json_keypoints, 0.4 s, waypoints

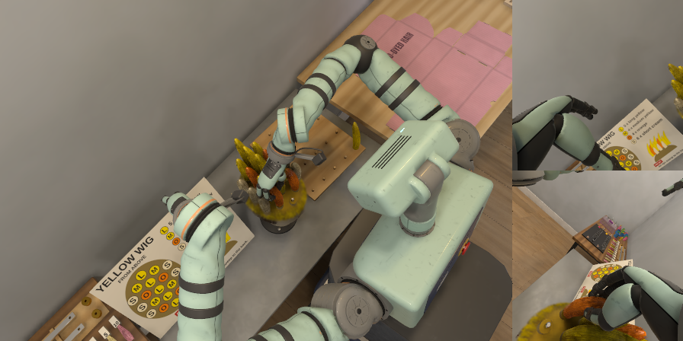R 369 92 367, -6 -2 -100, 20 98 -4, 12, tips 13 28 103, 20 53 105, 4 52 105. L 420 275 540, 0 0 -100, -100 0 0, 81, tips 13 10 103, 18 -89 104, 3 -90 105. Base. Camera 93 340 1302, 34 -26 -91, -78 -61 -12
{"right": {"points": [377.2, 95.3, 486.8, 366.3, 76.8, 367.7, 372.6, 107.9, 366.5], "thumb": [12.6, 28.3, 103.4], "index": [20.4, 52.8, 104.6], "middle": [4.3, 52.4, 104.8]}, "left": {"points": [419.7, 275.6, 659.7, 369.3, 275.4, 539.7, 469.9, 275.5, 539.6], "thumb": [12.7, 10.3, 103.3], "index": [17.8, -89.0, 104.3], "middle": [3.4, -89.5, 105.2]}, "base": [0.0, 0.0, 0.000]}

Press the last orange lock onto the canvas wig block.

{"right": {"points": [377.3, 95.6, 482.8, 367.6, 82.7, 363.5, 371.6, 102.3, 362.7], "thumb": [14.3, 48.4, 95.4], "index": [18.6, 42.4, 100.8], "middle": [4.3, 42.1, 100.4]}, "left": {"points": [419.6, 275.8, 659.7, 369.1, 275.6, 539.8, 469.7, 275.7, 539.6]}}
